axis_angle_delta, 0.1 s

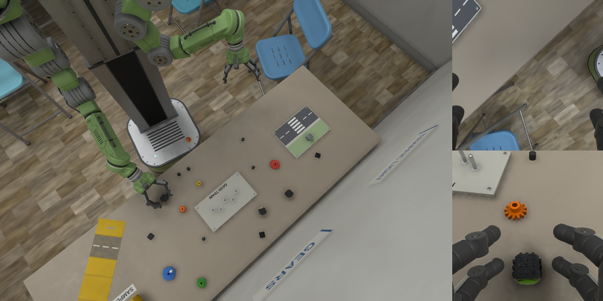R 544 -116 50, 75 28 -60, 36 -93 0, 50, tips 18 -33 147, 18 33 147, -18 33 147, -18 -33 147. L 262 427 213, 33 6 -94, -51 -83 -23, 126, tips 18 74 147, 18 -74 147, -18 -74 147, -18 74 147. Base. Camera 768 48 1163, -24 16 -96, 48 88 2

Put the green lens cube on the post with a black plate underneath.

right position: 0.0 0.1 -1.0; rotation: 0.50 -0.87 0.00 0.2; gripper: 5.0; index: 0.0 0.0 0.0; middle: 0.0 0.0 0.0; ring: 0.0 0.0 0.0
left position: 0.0 0.0 0.0; rotation: 0.28 -0.96 -0.05 0.1
base: 0.0 0.0 0.0
